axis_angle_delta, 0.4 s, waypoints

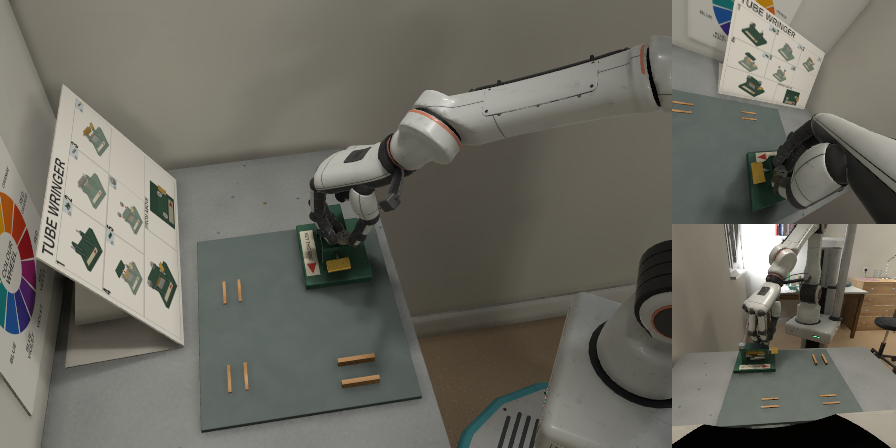R 572 29 113, 0 1 -100, 100 -8 0, 15, tips 22 50 176, 34 84 178, 8 87 178, -14 61 79, -31 59 72. Base. Camera 250 732 934, 30 -63 -72, -91 -41 -2

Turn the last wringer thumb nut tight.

position: 0.0 0.0 0.0; rotation: -0.02 0.02 -1.00 18.0; gripper: 0.0; thumb: 0.2 2.0 -0.7; index: -0.2 -1.0 -0.3; middle: 0.0 -1.3 -0.5; ring: -0.1 0.0 0.0; little: 0.1 0.0 0.0
base: 0.0 0.0 0.0
